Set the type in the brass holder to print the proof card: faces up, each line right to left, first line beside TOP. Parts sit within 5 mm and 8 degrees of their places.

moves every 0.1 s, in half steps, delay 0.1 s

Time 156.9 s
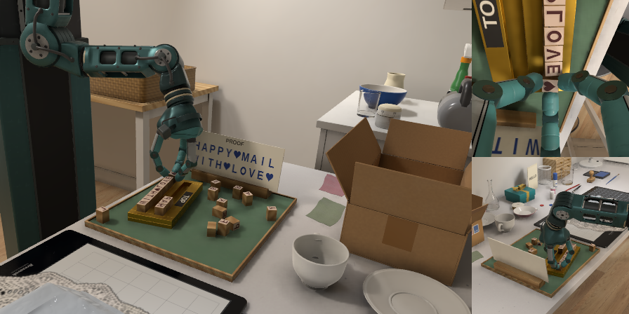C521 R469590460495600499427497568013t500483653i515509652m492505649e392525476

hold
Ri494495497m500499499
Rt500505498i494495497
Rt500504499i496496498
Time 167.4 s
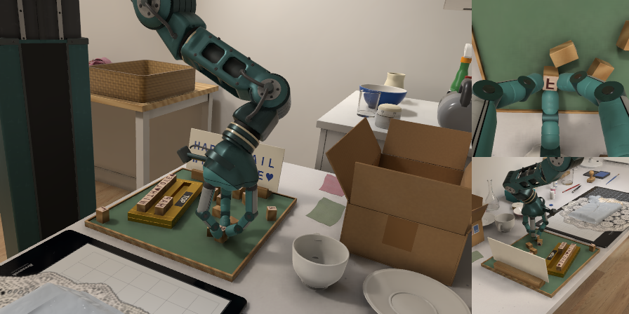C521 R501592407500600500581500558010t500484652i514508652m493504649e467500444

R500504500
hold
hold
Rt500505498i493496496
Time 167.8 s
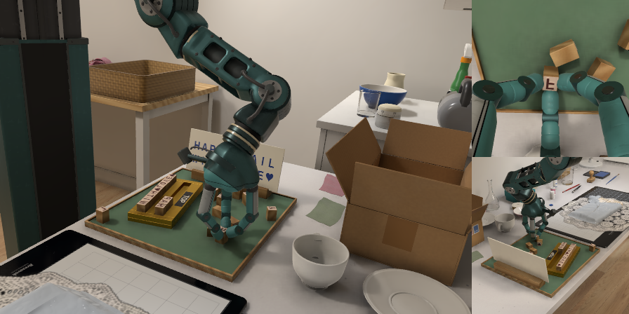C521 R501592406500600500581500559010t500484652i514508652m493504649e467500444

R500500500500502500500t500502500i497498499
Rt500499500i501500500m499500500
Rm499501500
Rt500498499i502501500m498501500
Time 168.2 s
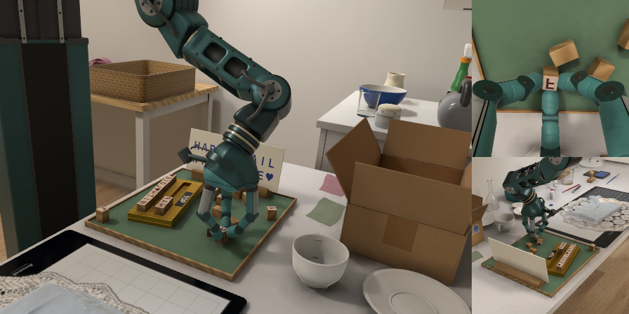C521 R501592406500600500582500558012t500482652i515509653m493504649e467500444

R499502502500502500500t500498500i502501500m497502501
Rt500497500i502501500m497502500
Rt500499500i502501500m496502501
R501498498m495503502
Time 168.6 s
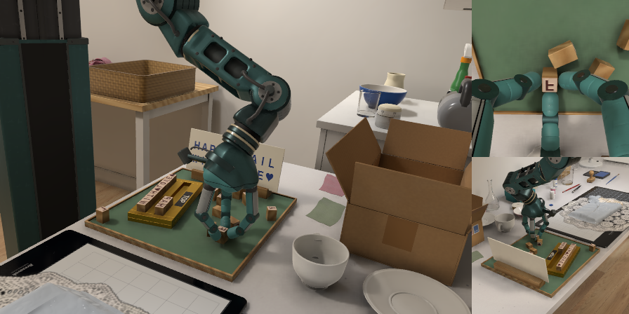C521 R501593407500600500582500557018t500479652i517510653m489506649e467499444

Rm494503502
Rm495503502
hold
R500494500500498500500m498501501
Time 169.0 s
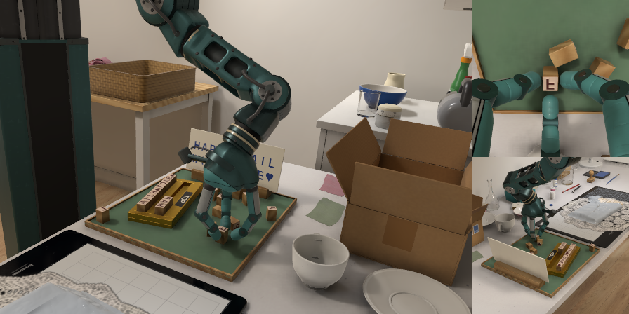C521 R501592407500600500582500557023t500480652i518510653m484509652e467499444

R500488500
R499480502
R498472504m499501500
R487478521496506500500
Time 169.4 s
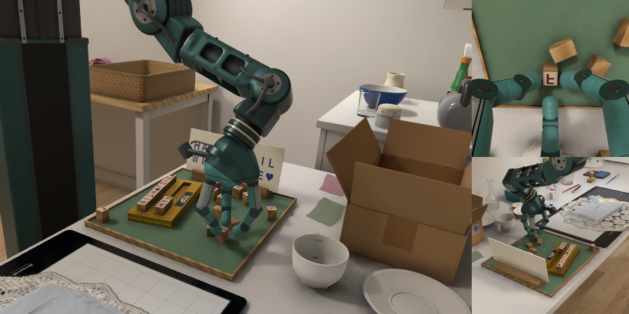C521 R501588407500600500582500558024t500480652i518510653m483510652e463505447

R475486540494512500500
R468494552492514499500t500499500
R468498552491514501500
R480500533494510500500
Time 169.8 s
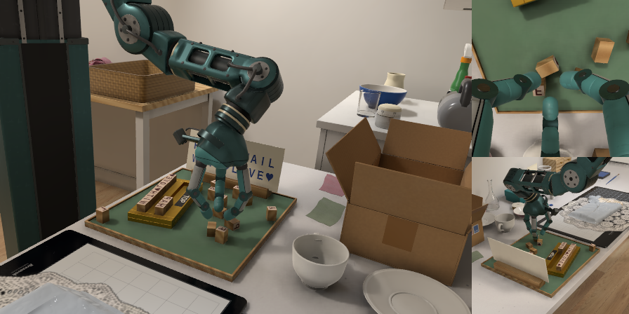C521 R495586416500600494587503550025t500479652i518510653m482510652e452515456

R494502510
R500502500
hold
R500502500
